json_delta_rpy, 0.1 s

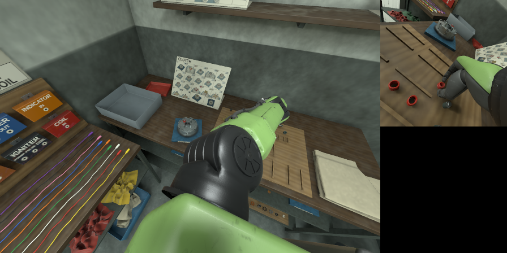R 2 -671 32, 0 1 -100, 99 16 0, 14, tips 15 26 125, 15 67 126, 7 43 74, -10 41 66. Base. Head -66 52. Camera 80 -69 699, 25 -56 -79, -91 -41 0

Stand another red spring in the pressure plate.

{"arm": {"grip": 0.09, "thumb": {"thumb_x": -0.1, "thumb_y": 5.1, "thumb_z": 0.0}, "index": {"index_x": 1.2, "index_y": -6.7, "index_z": 0.1}}}
